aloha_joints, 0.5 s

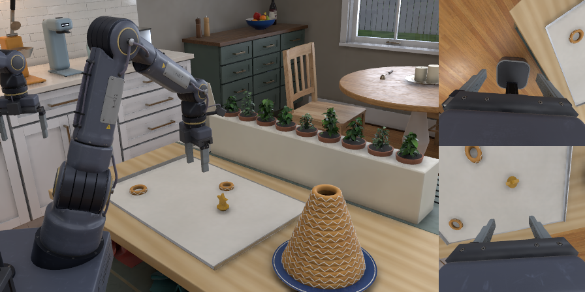R joints -9 15 -54 102 -3 55 20, 345 -467 186, 0 0 -100, -87 -50 0, 74. L joints -34 29 -6 88 -15 74 34, 443 49 275, 0 0 -100, 0 -100 0, 110. Torso joints 504. Base. Camera -877 -462 728, 93 -5 -37, -8 -100 -4
[-0.596, 0.498, -0.106, 1.537, -0.267, 1.292, 0.596, 1.00, -0.166, 0.263, -0.935, 1.778, -0.061, 0.969, 0.350, 0.68, 0.504, 0.000, 0.000, 0.000]

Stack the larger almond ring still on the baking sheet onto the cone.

[-0.597, 0.497, -0.106, 1.538, -0.266, 1.292, 0.596, 1.00, -0.265, 0.495, -0.814, 1.740, 0.055, 0.884, 0.561, 0.68, 0.504, 0.000, 0.000, 0.000]
